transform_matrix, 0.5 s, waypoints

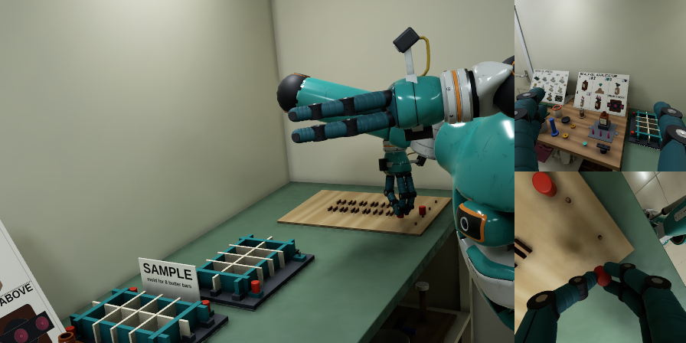R 31 -499 858, 8 16 -98, -6 99 16, 5, tips 0 -11 144, 12 12 146, -12 10 146. L 512 169 1260, 86 -50 -7, -51 -86 -8, 126, tips 0 75 145, 12 -74 147, -12 -74 147. Base. Camera 789 851 1394, -27 -93 -25, -94 31 -11
right matrix: -0.995 -0.058 0.077 0.031 -0.045 0.986 0.162 -0.499 -0.085 0.158 -0.984 0.858; gripper: 0.005; thumb: 0.000 -0.011 0.144; index: 0.012 0.012 0.146; middle: -0.012 0.010 0.146
left matrix: 0.017 -0.506 0.862 0.512 -0.106 -0.858 -0.502 0.169 0.994 -0.083 -0.068 1.260; gripper: 0.126; thumb: 0.000 0.075 0.145; index: 0.012 -0.074 0.147; middle: -0.012 -0.074 0.147
base: 0.000 0.000 0.000

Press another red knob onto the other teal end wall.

right matrix: -0.992 0.079 0.098 0.121 0.093 0.985 0.147 -0.481 -0.084 0.155 -0.984 0.897; gripper: 0.000; thumb: 0.000 0.010 0.132; index: 0.012 -0.007 0.137; middle: -0.012 -0.007 0.137
left matrix: 0.017 -0.507 0.862 0.512 -0.106 -0.858 -0.502 0.169 0.994 -0.083 -0.068 1.260
